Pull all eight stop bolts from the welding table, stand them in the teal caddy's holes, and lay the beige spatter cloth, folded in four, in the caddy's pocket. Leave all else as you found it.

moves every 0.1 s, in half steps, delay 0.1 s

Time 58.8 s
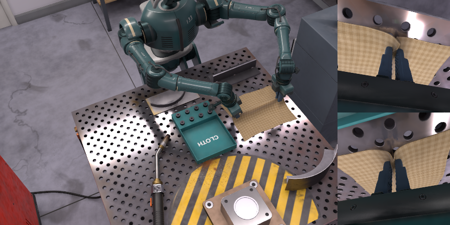C552 R562860520531594513461501592008e473800531 L615862543500600500539500408007e614796617

hold
hold
hold
R499484498499498498500 L499486502498498499500
R499466496497496497500 L498466506496494499500
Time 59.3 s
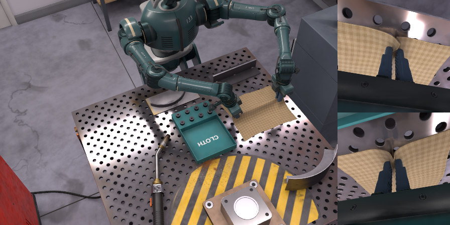C552 R563859520532594513461501592008e473800531 L615861543500600500539500408007e614795617

R500444492494492498500 L497444510495490496500
R503430488494488498500e502462507 L496430513495488496500
R506426485491484495500e504458507 L496426515491484495500
R507430483489480495500 L493428519489480495500
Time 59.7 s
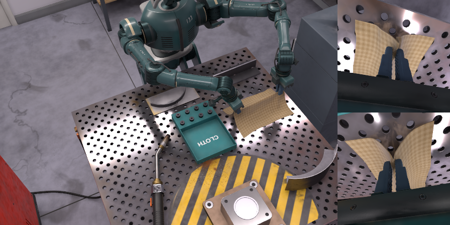C552 R563847518533594511455505589008e473795532 L614849545502600496546495411007e615792621

R509434482488478492500 L488434521490478493500
R510436480488478492500 L488438521490478493500
R508450486491482493500 L489450518491482493500
R507466490493486496500 L492466512495486495500
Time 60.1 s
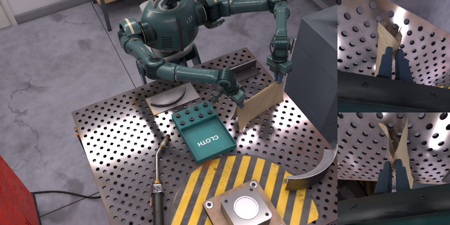C552 R565834515536593508442515580008e474788533 L611835549509599488558485420007e617787629

R504482493 L496484505
L499496502500498500500
hold
hold
